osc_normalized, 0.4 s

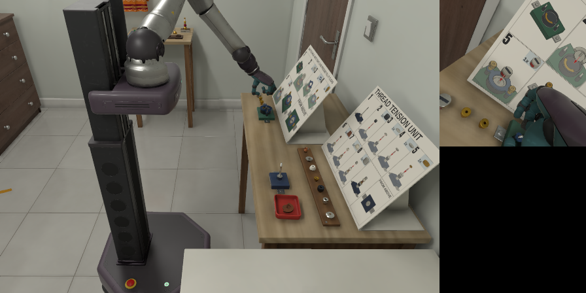R 492 378 881, -1 1 -100, 100 3 -1, 18, tips 17 23 106, 17 69 107, 6 44 74, -10 41 66, -21 39 59. Base. Camera 306 -1030 1563, -1 82 -57, 100 1 1

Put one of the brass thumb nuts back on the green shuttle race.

[-0.010, 0.071, -0.135, 0.000, 0.000, 0.000, 0.68, -0.004, 0.008, 0.004, 0.002, -0.008, 0.000, 0.003, 0.000, 0.001, 0.001, -0.004, 0.001, 0.001, -0.001, 0.000, 0.000, 0.000, 0.000]
